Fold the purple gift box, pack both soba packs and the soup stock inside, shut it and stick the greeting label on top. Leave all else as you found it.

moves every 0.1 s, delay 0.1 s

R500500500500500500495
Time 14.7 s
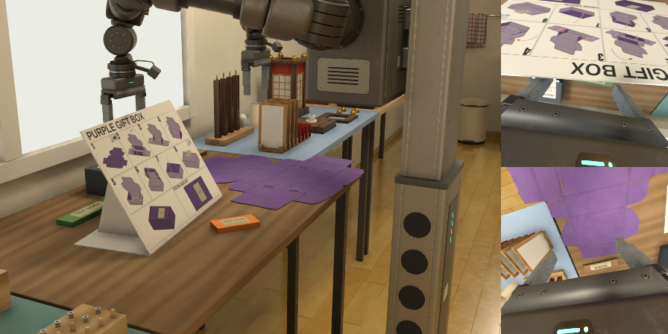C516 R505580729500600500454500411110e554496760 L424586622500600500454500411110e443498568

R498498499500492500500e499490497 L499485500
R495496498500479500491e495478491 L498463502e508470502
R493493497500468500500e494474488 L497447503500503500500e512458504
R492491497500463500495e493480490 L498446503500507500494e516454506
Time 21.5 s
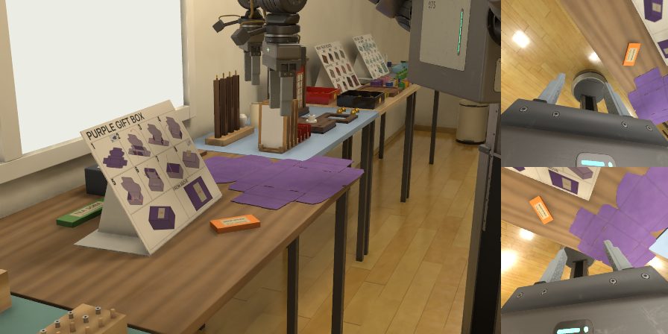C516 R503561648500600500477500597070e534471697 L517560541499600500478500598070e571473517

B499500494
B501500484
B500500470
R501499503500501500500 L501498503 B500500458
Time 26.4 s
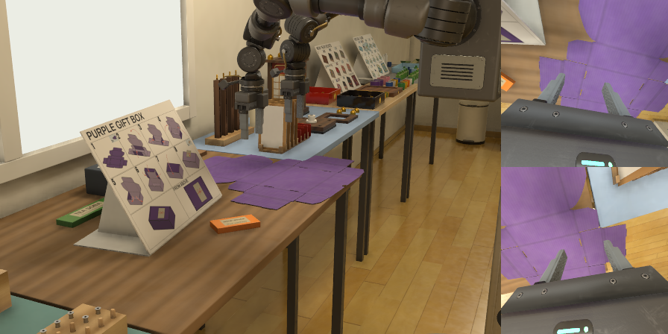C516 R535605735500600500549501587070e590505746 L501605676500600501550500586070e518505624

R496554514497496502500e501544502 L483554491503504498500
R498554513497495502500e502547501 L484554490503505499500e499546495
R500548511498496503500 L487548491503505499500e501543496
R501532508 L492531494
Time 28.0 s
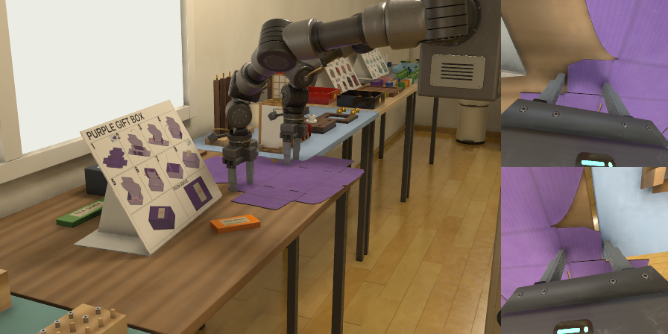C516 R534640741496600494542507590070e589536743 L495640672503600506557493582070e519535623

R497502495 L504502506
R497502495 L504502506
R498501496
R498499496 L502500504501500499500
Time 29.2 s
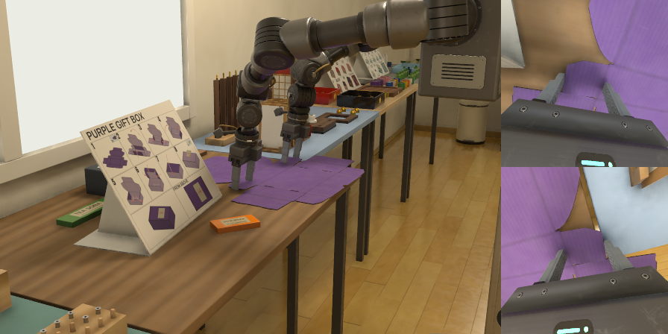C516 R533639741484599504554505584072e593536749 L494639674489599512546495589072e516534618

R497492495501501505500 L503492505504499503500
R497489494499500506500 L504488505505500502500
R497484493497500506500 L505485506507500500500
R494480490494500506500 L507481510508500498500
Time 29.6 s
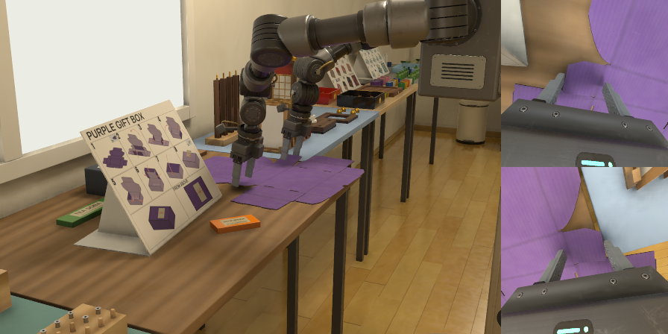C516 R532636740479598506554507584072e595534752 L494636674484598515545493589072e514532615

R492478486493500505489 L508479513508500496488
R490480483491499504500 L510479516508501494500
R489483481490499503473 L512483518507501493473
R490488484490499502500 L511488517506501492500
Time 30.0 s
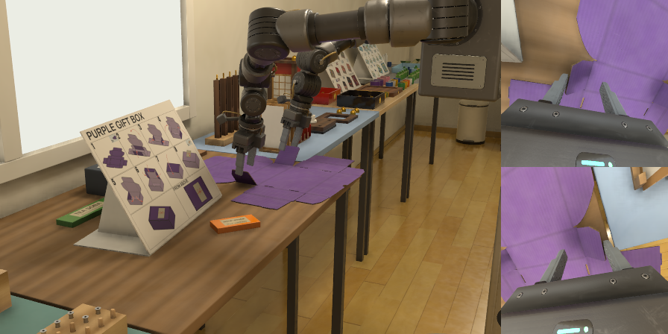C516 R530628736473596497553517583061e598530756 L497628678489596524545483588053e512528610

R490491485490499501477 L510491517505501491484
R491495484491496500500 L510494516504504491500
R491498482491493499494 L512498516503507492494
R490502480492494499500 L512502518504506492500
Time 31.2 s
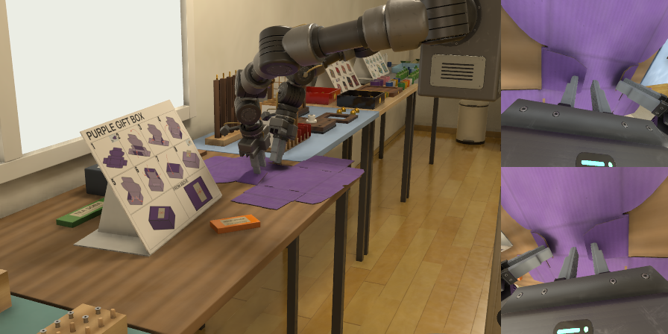C516 R520635717477592468546539580025e591540744 L508635697516592535546461580025e519539621

R500502499 L501501501
R501481501 L499480499
R503460502500500500508 L499460496500500500508
R513448503502499499500 L502449487498501501500e482459479
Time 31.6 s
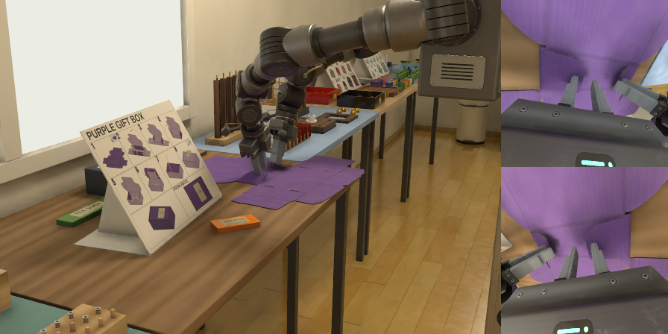C516 R519632717477592468546539580025e591540744 L508632697516592536546461580025e519539622

R526453501504498497524 L511454475496502502524e482458476
R543469501506497495500e518467527 L519469461492502503500
R554483501508497493521 L525483452490503504520
R561493500510497492500 L529492447489503505500
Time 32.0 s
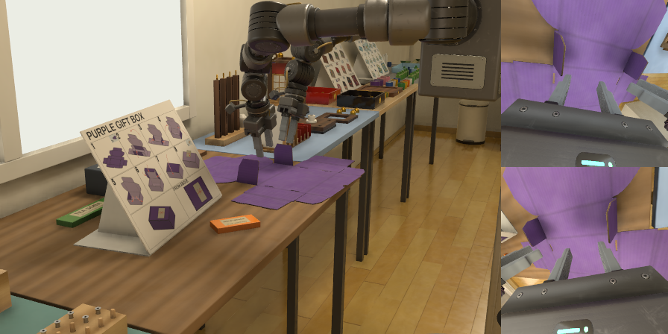C516 R531617718481595473545532583056e596527754 L513617687514595529548468581056e513524613

R561495500510497492507 L529495446489504505507
R562501498509497493500 L530501446490503505500
R560508496507497494500 L531509448491503504500
R559516495506498495500 L532516451493502503500
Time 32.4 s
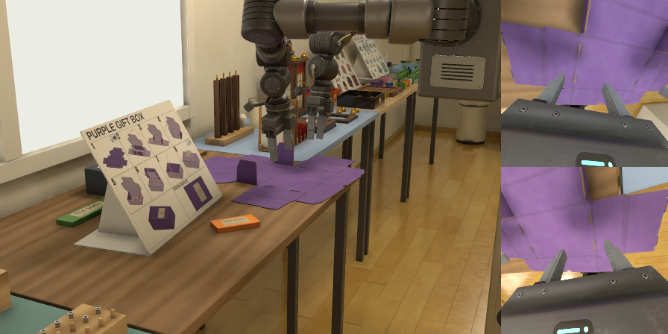C516 R554616718490598485544518588070e603521762 L524616667508598516553482583070e509519603

R558520495505498496500e513509510 L532520452494502503500e498508489
R557521494505498497500e511512507 L532521453495502503500
R553519494504498497500e509512505 L530519456495502502500
R536513495503498498500 L521513470
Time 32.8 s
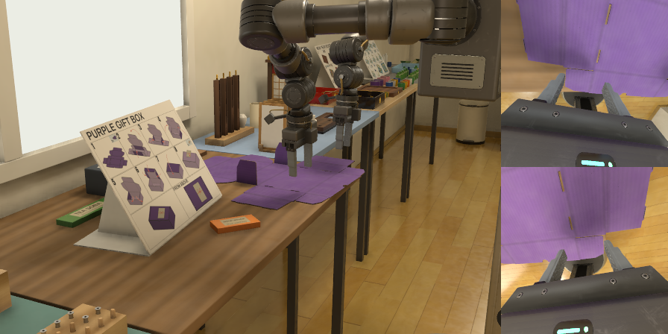C516 R575623716495600492543509590070e608524766 L537623649504600509556491582070e508521598

R515506498 L509506487
hold
R500501500
hold
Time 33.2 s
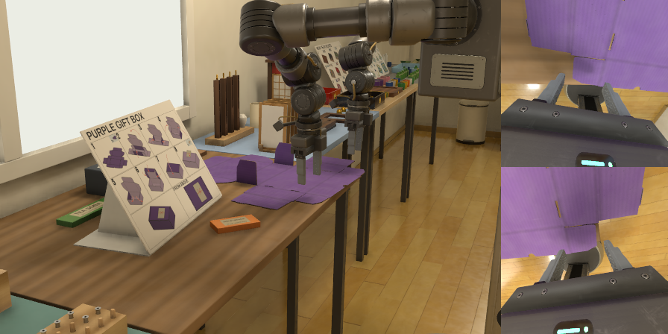C516 R582626716496600494542507591070e609526767 L540626644504600506557492582070e508524597

R501508499 L501507500500500501500
R500522499500501499500 L501522501500501501500
R500532498 L502532502
R498532498 L501532503
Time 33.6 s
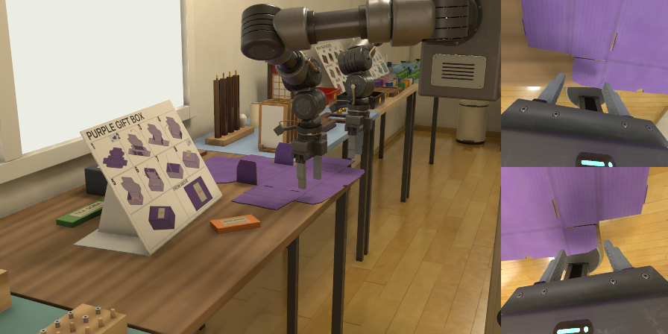C516 R582630715497600494542507590070e609529766 L541630644503600506557493582070e508526597

R498524497 L501524503
R499517497 L502517503
R499510497 L502510502
R499506498 L502506502
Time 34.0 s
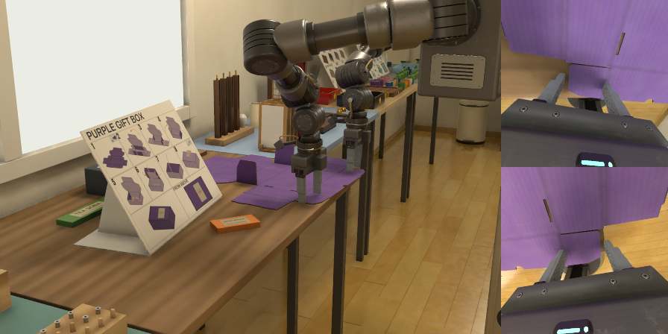C516 R581639714497600494542507590070e608537764 L541639645503600506558493581070e510535599

R498503498 L501503503
R497502496 L503502505
R497502495 L503502506
R497501495 L503502506
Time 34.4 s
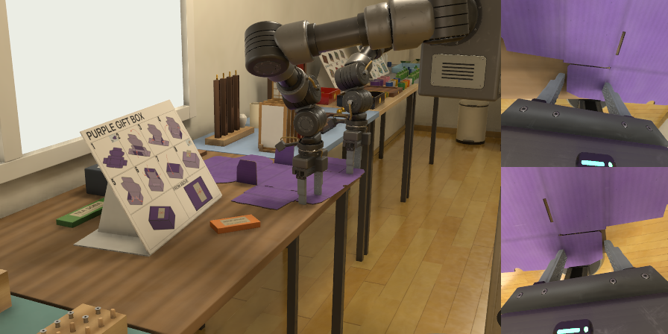C516 R581640714498600495542506590072e608538763 L542640646503600505558494581071e511536601

R497500496 L502500505
R497498496 L502498504
R498497497500500505500 L502497504504500502500
R498496497503500510500 L502496503507499507500
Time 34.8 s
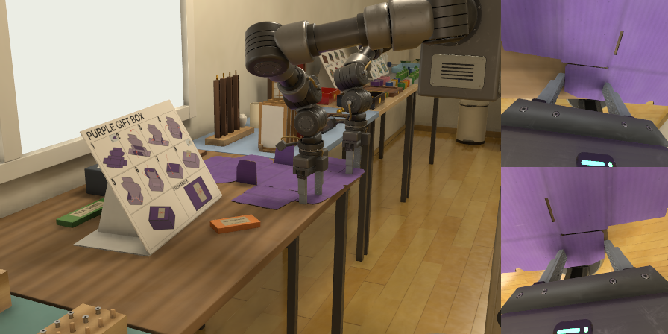C516 R581640713498600495543505590072e607538762 L542640646502600505557495582071e511536602

R498496497504504512500 L502496504509496509500
R496496497503511509500 L501496505506490507500
R494497497502513505500 L499496506504487504500e502499507
R494496497501509504500 L499496506503490503500
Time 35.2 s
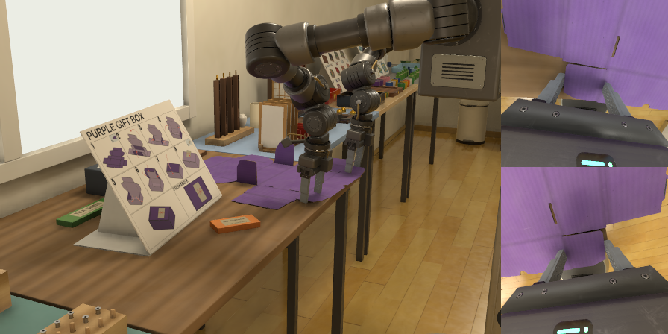C516 R580639713486599501550506587072e608539763 L542639647491599511551495586072e511537601

R496495497501504505500 L501495505504495503500
R497494496501502506500e497497498 L503494505504499504500
R497491495501501506500 L504490505505499503500
R497486494499501506500 L504486505506499501500
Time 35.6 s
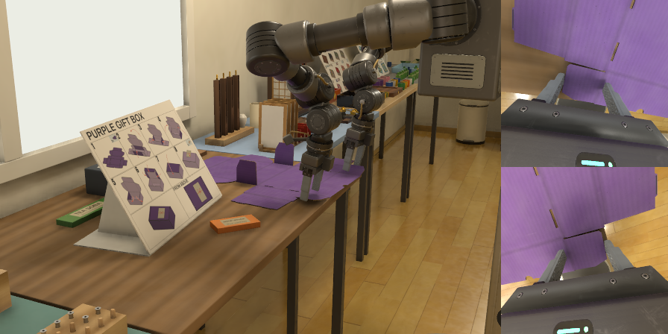C516 R579638714481598506554506584072e606539762 L541637647485598513546495589072e511536604

R496481492496501506500 L505482507507500498500
R494479488493500505500 L507480511508500497500
R492479485491500504488 L509479514508500495488
R490480483490500504500 L511480517508500494500
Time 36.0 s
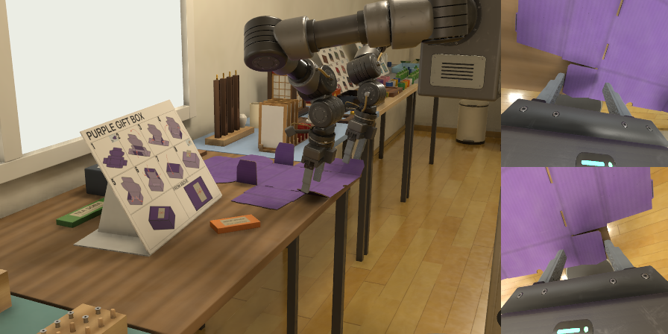C516 R579631712475597502554512583073e607535764 L542631649486597520546488588072e510533602

R489485483490500503476 L511485517507500492474
R489488484490499502500 L509488516506501492500
R490493483490497500483 L510493516505503491484
R491497483491494499500 L511496516504506492500
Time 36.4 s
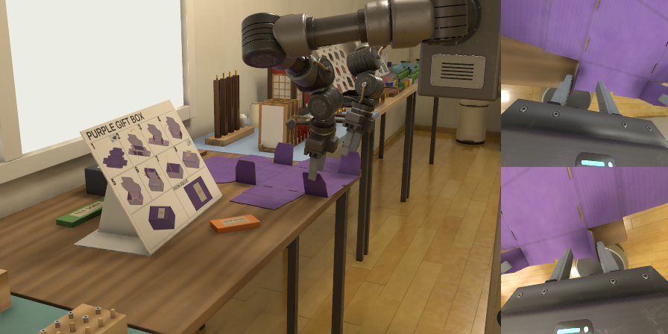C516 R575625705473596490553524581039e610533766 L546625656495596528545477586038e509531598

R490501481492493499493 L512501517503507492494e500504498
R489505480491495500500 L512504519503505492500
R488509479491497500500 L513509521503503492500
R488513480491498499500 L513513521503502492500
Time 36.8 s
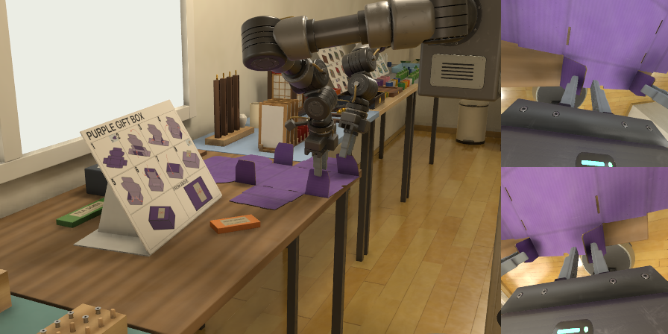C516 R571626698475594477547532582025e611535766 L550626662507594532548468582025e509532597

R489517482493498499500 L512517518503502493500
R491519485495499499500e495515492 L509519514502501495500
R494519489497499500500 L506519510501501497500
R496518493498500500500 L504518507501500498500
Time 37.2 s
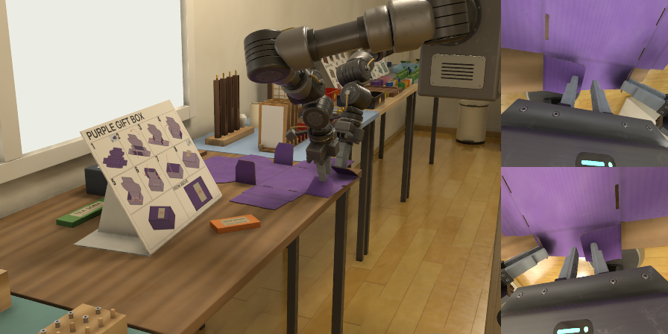C516 R567632691478592469546538580025e610542764 L554632669515592535547462580025e511540599

R498514496 L502514504
R499508499
R501492500 L500492500
R501471501 L500471499
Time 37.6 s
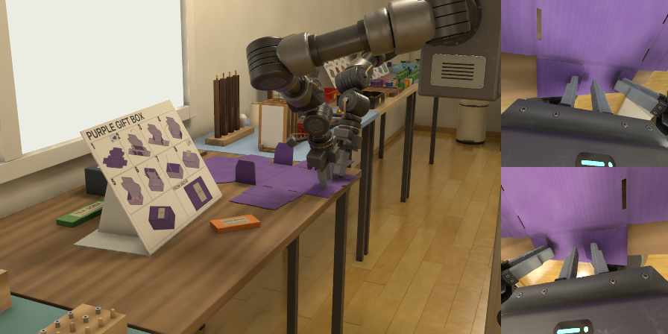C516 R566636690477592468546539580024e609546762 L555636670516592535546461580025e512544600

R501453507501500500507 L494454496499500501506e490461498
R501448516502499498500 L487449491498501502500e490453496
R502458530505498496523 L475458485495502503522
R501473544507497494500 L462472479492503504500
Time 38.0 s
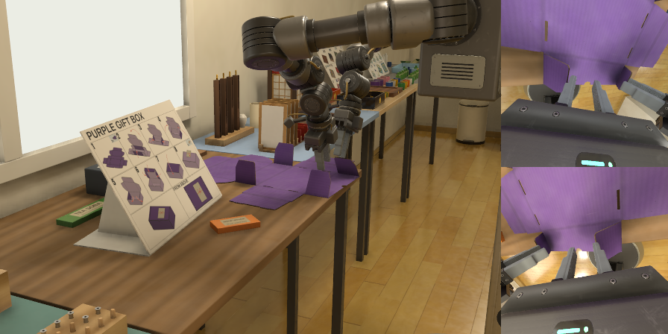C516 R567621694479593469546537580038e609535765 L552621668515593534547463580038e509532599

R499483554509497493518 L451483476489503504518
R498488558510497493500e506469507 L448489474488503505500
R500493558510497493508 L449494473489503505509
R503501558509497494500 L451501471491503505500
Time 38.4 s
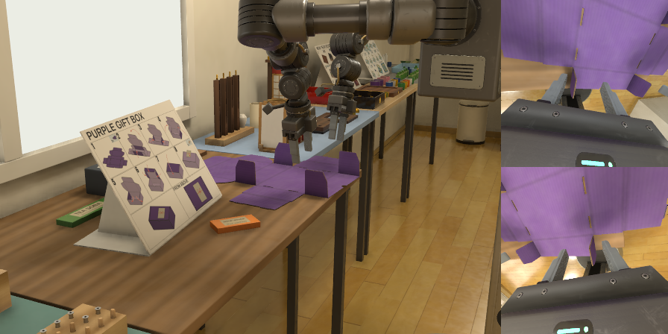C516 R566614714487597480545524586069e612523769 L534614659511597521552477582069e507520594

R506511556508498495500e507495506 L452511470492502505500e498494487
R507519554507498496500e512504507 L455520470493502504500e498502488
R508525552506498497500e511508506 L456525469494502504500e499506487
R509528552505498497500 L458528468495502504500e498512488
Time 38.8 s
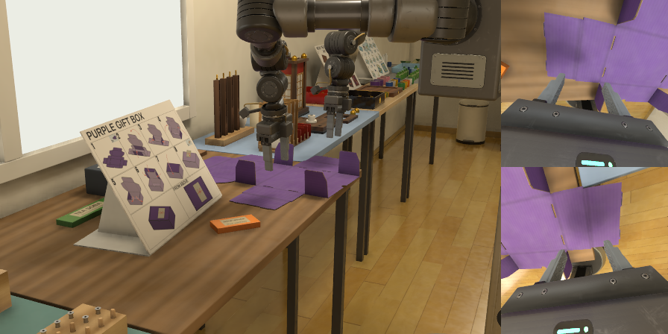C516 R568618735494599489544512589070e615519772 L517619647506599510556488582070e507517589

R507521541504499498500 L467521475496502503500
R505512522503499499500 L482512485
hold
R500500500501500500500
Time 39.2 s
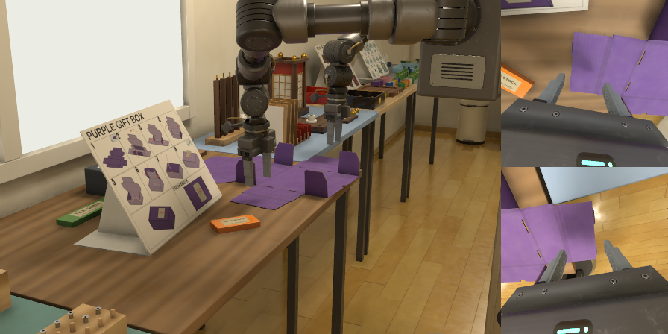C516 R570626748497600493542507590070e619522774 L506626639504600506558493581070e506520585

R500499500
hold
hold
R499515498 L498516501
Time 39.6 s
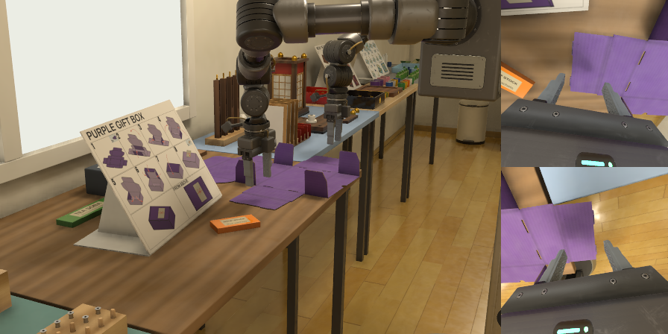C516 R570625748497600494542507590070e618522773 L506625639504600506558493581070e506520585

R497530496 L497530501500500501500
R497536495500501500500 L498536502
R496529496 L499528503
R498519497 L501520503
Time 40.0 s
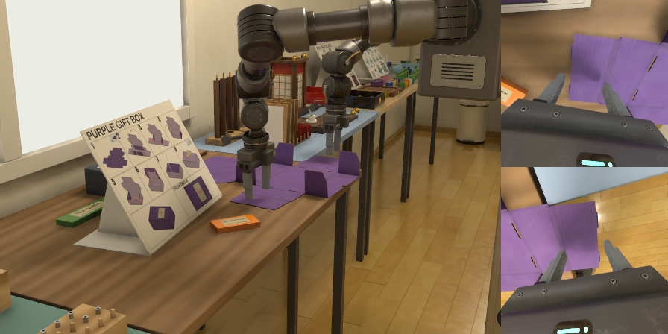C516 R569635747497600494543507590070e616528771 L505635639503600506558494581070e507526587

R500513497 L503513502
R499508497 L502508502
R499505497 L501505503
R497502497 L501503504
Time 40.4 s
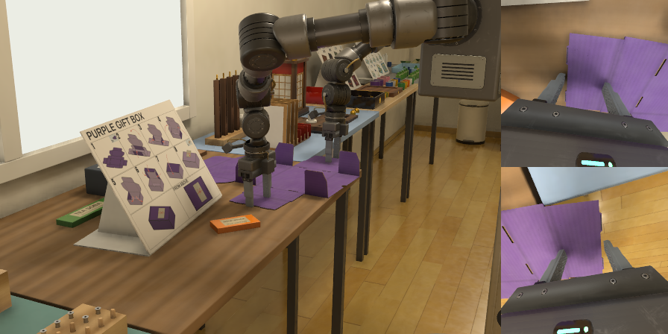C516 R568640746497600494543507590070e615533770 L506640640503600506558494581070e508531589

R497501496 L503502506
R497501496 L503502506
R498500497 L503501506
R498497498 L503499505
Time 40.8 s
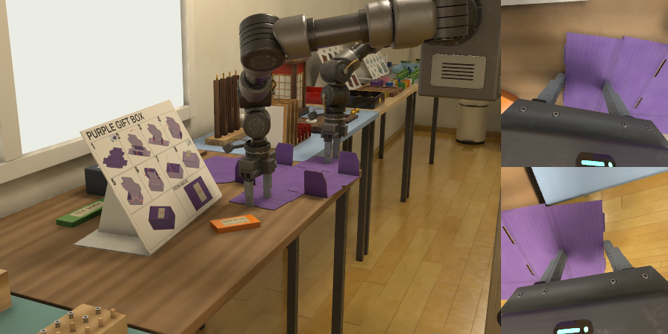C516 R568641744497600495543506590070e614534769 L506640641502600504558495582072e508531591

R498496498500499501500 L503497505503501500500
R498495498502500506500 L502496504506500504500
R498496497505501511500 L502496504509499509500
R497496497504507511500 L501496505508493508500
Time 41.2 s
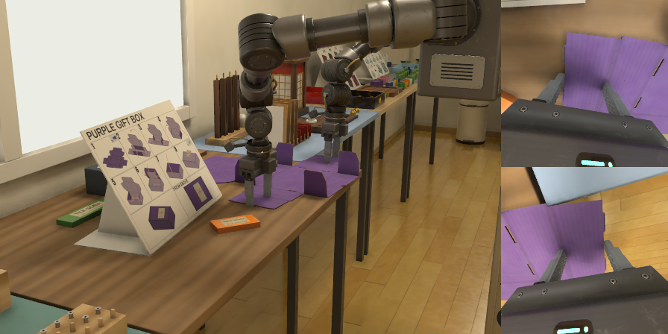C516 R568640745493600497544506590071e615533770 L506640641499600507558495582071e508531589

R495497497502512507500 L500497506505488505500
R494497498501512505500 L500496507504488503500e500499500
R495497497501507504500 L501497506504493503500
R496494496502503505500 L502494505504497503500
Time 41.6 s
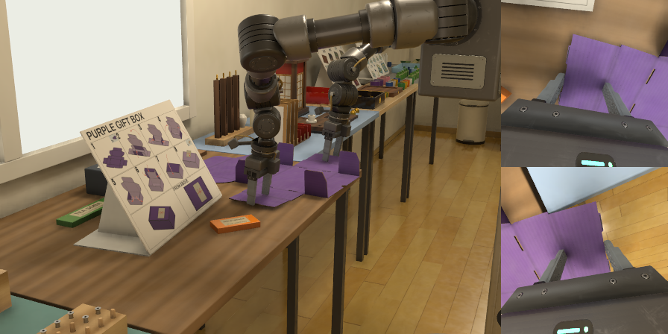C516 R567639745484599504554506584071e618534772 L506639642489599512547495588072e508532586

R497491495501501505500 L503491504504499503500
R497481493500500506500 L504481506505500502500
R495470491497500506500e509482508 L506470508507500500500
R492462486496500506500e507478507 L509462514508500499500
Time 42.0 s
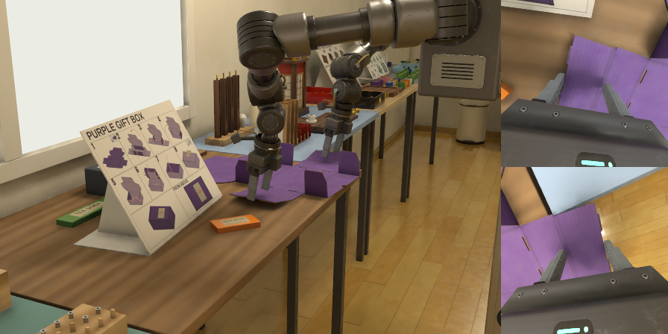C516 R566634745479598506555507583071e620532773 L506634643484598515546494589072e507530584

R489460482496500506500e502476504 L512460518507500499500
R486464476497500504500 L516463524505500499500
R482468472 L518468529
R480474469497500501500 L519473532503500498500
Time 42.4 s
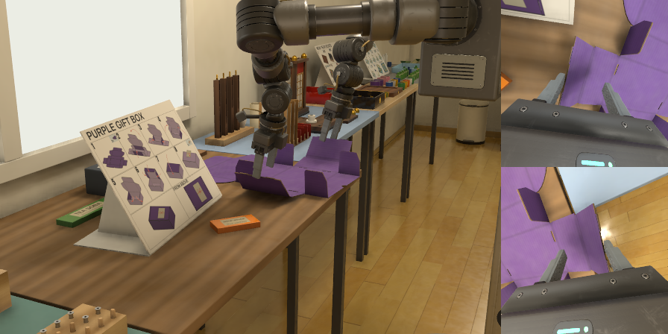C516 R562620738473596503555513583070e620524774 L510620649484596522546487588071e506521582

R481477469496500502490 L519478531504500497489
R482480471494499502500 L518480529504500495500
R483481472493499500481 L518481528503501494479
R483486472491499499500 L518485528503501492500e503491517
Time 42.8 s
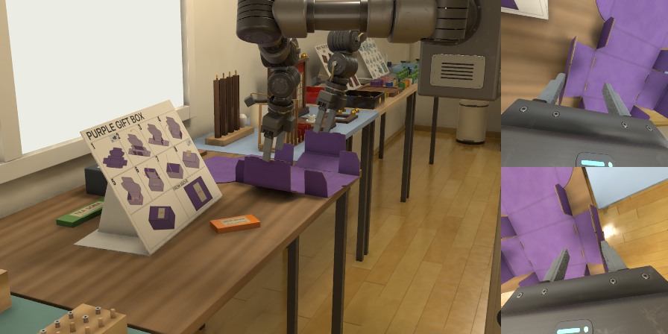C516 R556611727472596497554518582054e613519770 L517612661489596526545482587070e507517590

R482491471491499500495e487498491 L518491529504501492474e503496517
R482498471 L518498528503501494500e504501521
R482501471497499500496 L518502529502501497477e505507526
R483507471499500500500 L518507528
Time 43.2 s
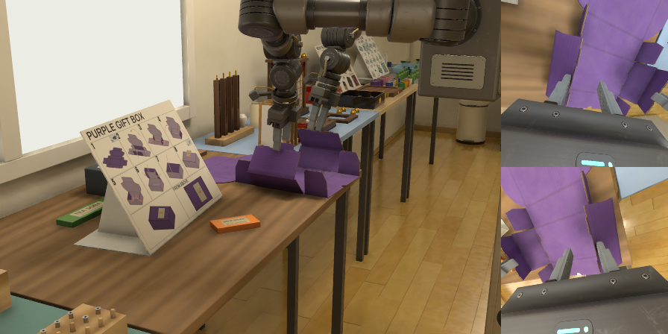C516 R549608716473595488554525581042e608518766 L523608672497595530544475586044e508515597

R485506474 L516507526
R495488486 L509492515
R506469498500502499510 L502474502
R513468505500508497500 L497461494
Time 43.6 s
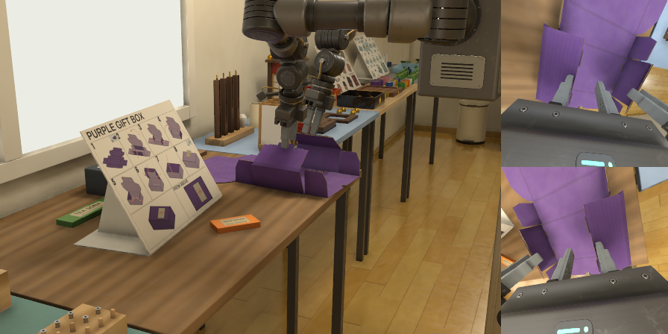C516 R545607708473595488554526580042e600519760 L528608680498595530544474586042e510517607

R515482504500515494519 L498462493499500501516
R515495503500519492500 L505481503494501504500
R514500503500519491508 L513504515488503507528
R516501504500519491500 L520519523485504510500
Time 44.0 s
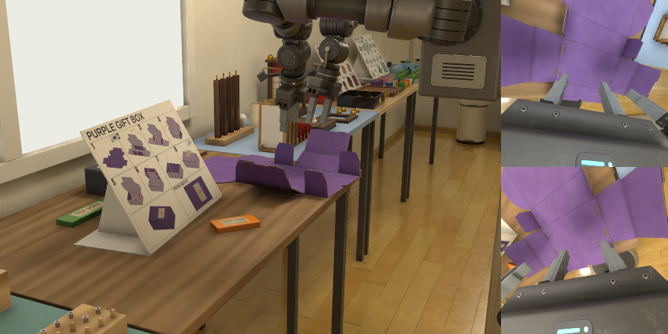C516 R551600709478597493570521569067e601513760 L528597678495596526546479586065e510508606

R518501505501519491509 L520524524485503510511
R519501503501519491500 L516533517489502508500e529514552
R518501500501519491509e494495494 L509543510494501504508e520526533
R517503499501520491500e494489493 L503552504e512535517
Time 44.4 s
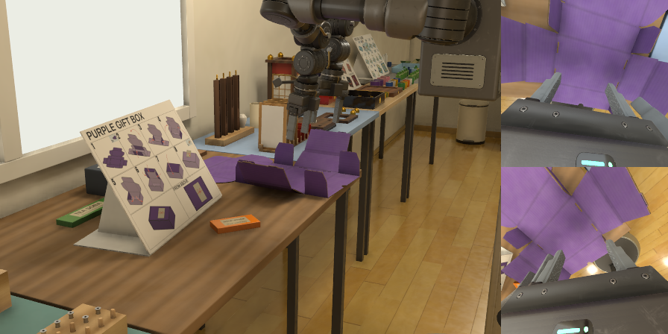C516 R558601711489599498587511549084e599512758 L535608687485598509550499586090e521510630

R516504499501520491503e494487493 L501555502500500500507
R516506499499520493500 L501556501
R516507498498520495500 L502553502
R515510497498520498500 L501540502
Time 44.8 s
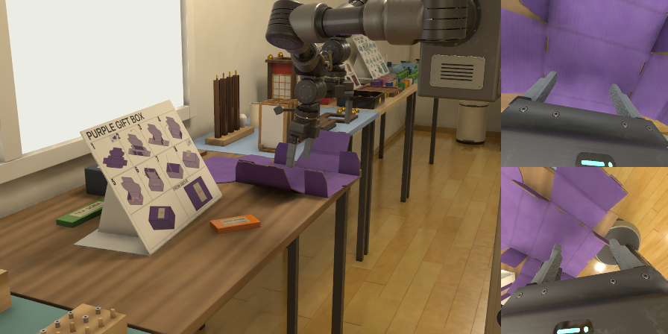C516 R564602711498600499597502524090e597508756 L535629688485599508550500586098e525524636

R513512496498520499500 L501525501
R512514495498521500500 L500516500
R512515494498521500500 L500514499
R511515494498521501500 L500514500
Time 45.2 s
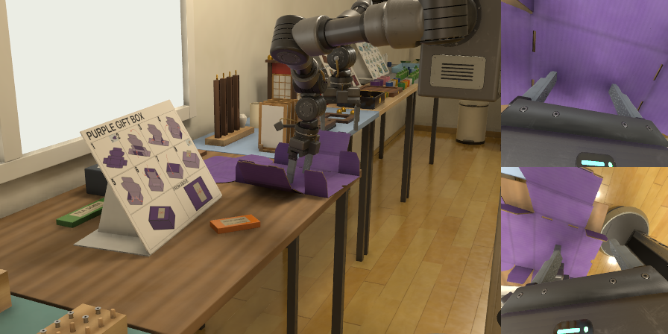C516 R569607709499600497600501497090e599514758 L536639688485598509551500586098e527533637

R511515494497521501500 L500512500
R510516494497521500500 L500512500
R508517495497521500500
R508517495497521500500e504515502
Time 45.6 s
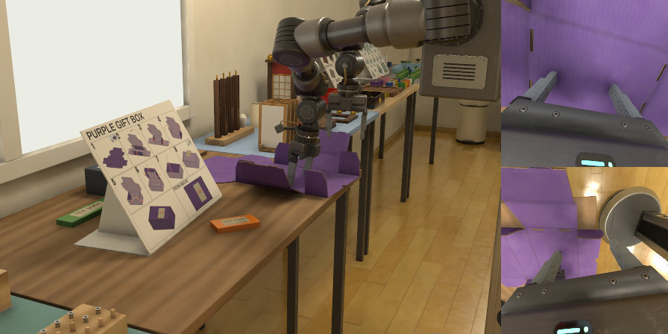C516 R573613707497600494595501469090e601520760 L536640688484598509551500586098e528535637

R508515496498519500500e504511503
R506510498498513500500
R502505500
hold
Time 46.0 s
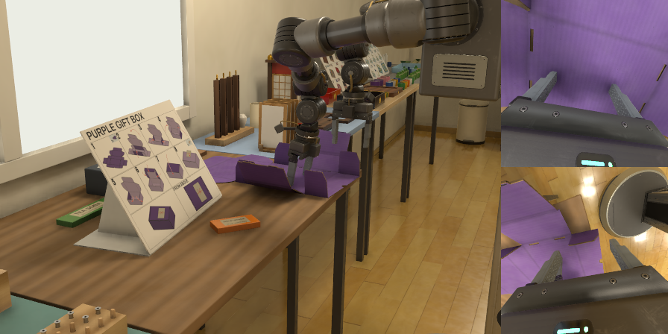C516 R576618705495600493586500449090e602525761 L536640688484598509551500586098e528535637

hold
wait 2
R497501502
hold
hold
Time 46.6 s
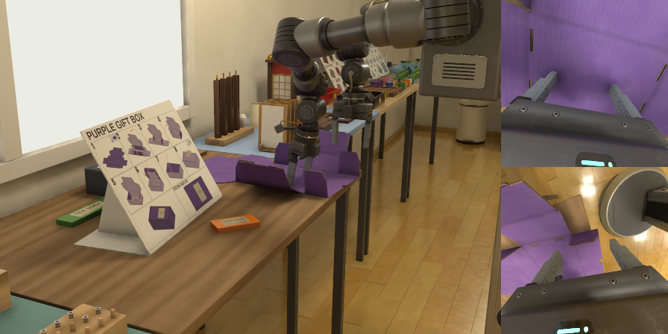C516 R576618705495600492586500449090e603526761 L536640688485598509551500586098e528535637

R498501501
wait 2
R498515503
R497528504
R497538504
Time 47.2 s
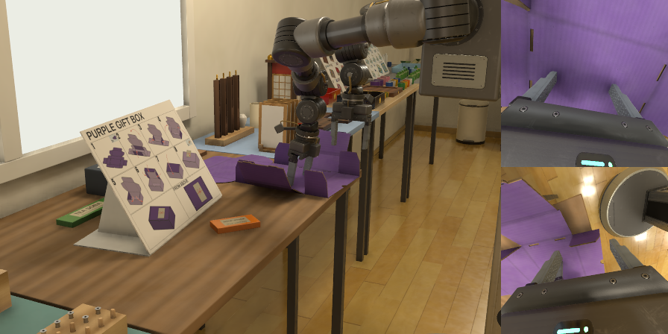C516 R576621705496600492586500449090e603526761 L536640688485598509551500586098e528535637

R496536503
R495525504
R491510506
R489494507
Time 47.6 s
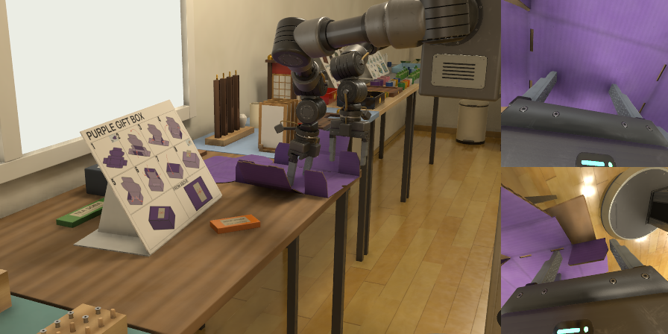C516 R575632707496600492586500449090e604536760 L536640688485598509551500586098e528535637

R487485508
R483481511
R479480513
R476482515
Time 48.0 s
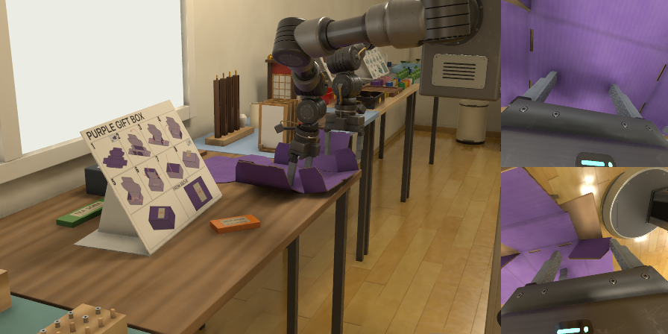C516 R571627709496600492586499450091e603533761 L536640688484598509550500586098e528535637

R474484516501501501494e494481498
R474489516
R474493516501501501488
R475499516
